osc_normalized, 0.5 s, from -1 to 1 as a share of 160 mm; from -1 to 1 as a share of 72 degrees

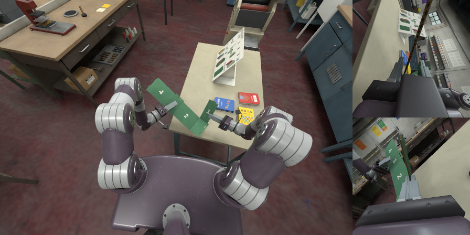R 458 -165 923, 50 85 -16, 74 -52 -43, 2. L 499 73 951, 71 -70 -7, -24 -34 91, 40. Base. Camera 10 7 1627, 51 5 -86, 10 -99 0

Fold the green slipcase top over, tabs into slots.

[0.181, -0.183, -0.201, -0.156, -0.196, -0.095, 1.00, 0.348, -0.416, -0.012, 0.126, -0.167, -0.018, 0.15, 0.000, 0.000, 0.000]
